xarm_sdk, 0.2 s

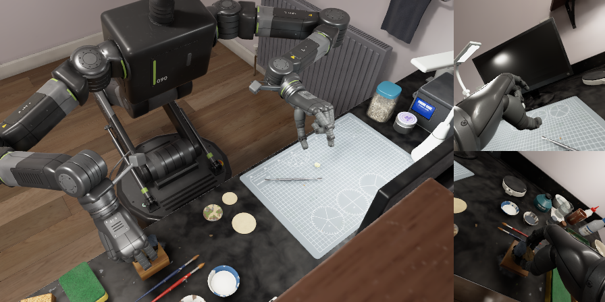R 570 -341 65, -2 12 -99, 100 0 -2, 29, tips 15 23 125, 24 67 126, 6 67 125, -10 43 56, -22 42 51. L 604 131 136, 67 -22 -70, -74 -12 -67, 47, tips 15 -4 124, 15 -89 124, 6 -44 74, -10 -40 66, -21 -39 60. Camera 972 -411 794, -54 39 -74, 59 81 0
right.set_servo_cartesian([569.7, -340.9, 65.4, -179.0, -7.0, 89.7])
right.set_gripper_position(255)
right.move_thumb(15.0, 23.4, 124.7)
right.move_index(24.2, 67.4, 125.6)
right.move_middle(6.0, 67.0, 125.1)
right.move_ring(-9.8, 42.8, 55.5)
right.move_little(-21.6, 42.0, 50.8)
left.set_servo_cartesian([603.9, 131.3, 135.8, -136.5, -14.2, -94.0])
left.set_gripper_position(416)
left.move_thumb(15.1, -4.4, 123.7)
left.move_index(14.9, -89.3, 124.1)
left.move_middle(6.1, -43.5, 74.2)
left.move_ring(-9.6, -39.7, 66.2)
left.move_little(-21.0, -39.2, 59.7)

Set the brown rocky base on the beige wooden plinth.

right.set_servo_cartesian([569.5, -339.6, 65.9, -179.0, -7.0, 89.7])
right.set_gripper_position(124)
right.move_thumb(17.6, 39.5, 120.7)
right.move_index(22.6, 57.5, 122.9)
right.move_middle(5.7, 60.6, 123.0)
right.move_ring(-10.0, 43.0, 55.2)
right.move_little(-21.2, 42.1, 50.9)
left.set_servo_cartesian([603.8, 132.6, 134.7, -136.5, -14.2, -94.0])
left.set_gripper_position(417)
left.move_thumb(15.1, -4.3, 123.7)
left.move_middle(6.1, -43.5, 74.3)
left.move_little(-20.9, -39.2, 59.8)
